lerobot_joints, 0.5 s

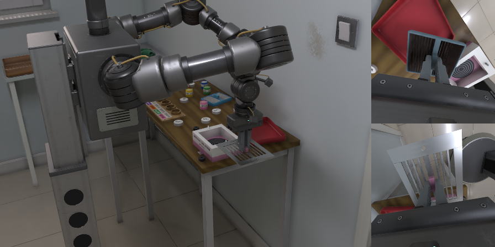R joints 105 22 -120 117 -62 2 86, 454 -174 884, 0 0 -100, -100 -8 0, 11. L joints 106 -2 -128 78 -55 24 -62, 574 49 894, -1 0 -100, -80 -60 1, 10. Torso joints 713. Base. Camera -133 -1324 1592, 29 86 -43, 94 -34 -5
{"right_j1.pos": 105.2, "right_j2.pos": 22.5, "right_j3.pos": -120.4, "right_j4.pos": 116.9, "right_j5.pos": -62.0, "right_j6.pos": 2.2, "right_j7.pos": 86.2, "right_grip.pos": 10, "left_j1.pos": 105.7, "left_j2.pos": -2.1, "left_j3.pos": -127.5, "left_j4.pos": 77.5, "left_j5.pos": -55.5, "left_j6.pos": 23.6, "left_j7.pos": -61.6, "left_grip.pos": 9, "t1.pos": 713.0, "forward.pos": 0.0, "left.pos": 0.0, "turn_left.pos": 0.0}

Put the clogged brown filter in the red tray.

{"right_j1.pos": 105.2, "right_j2.pos": 22.5, "right_j3.pos": -120.4, "right_j4.pos": 117.0, "right_j5.pos": -62.0, "right_j6.pos": 2.1, "right_j7.pos": 86.4, "right_grip.pos": 7, "left_j1.pos": 94.2, "left_j2.pos": -7.3, "left_j3.pos": -129.1, "left_j4.pos": 49.7, "left_j5.pos": -60.4, "left_j6.pos": 28.0, "left_j7.pos": -121.7, "left_grip.pos": 7, "t1.pos": 713.3, "forward.pos": 0.1, "left.pos": 0.0, "turn_left.pos": 0.0}
